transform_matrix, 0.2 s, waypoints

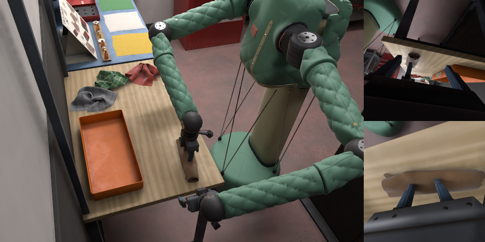R 609 356 879, 0 -1 -100, 0 100 -1, 52. L 667 601 938, 0 -67 -74, 100 0 0, 110. Base. Camera 966 1176 2011, -25 -65 -72, -95 31 5
right matrix: -1.000 0.002 0.000 0.609 0.002 1.000 -0.009 0.356 0.000 -0.009 -1.000 0.879; gripper: 0.052
left matrix: 0.003 1.000 -0.004 0.667 0.740 -0.005 -0.672 0.601 -0.672 0.000 -0.740 0.938; gripper: 0.110
base: 0.000 0.000 0.000

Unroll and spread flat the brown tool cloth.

right matrix: -1.000 0.002 0.001 0.620 0.002 1.000 -0.009 0.356 -0.001 -0.009 -1.000 0.877
left matrix: 0.002 1.000 -0.004 0.667 0.745 -0.004 -0.667 0.601 -0.667 -0.002 -0.745 0.938
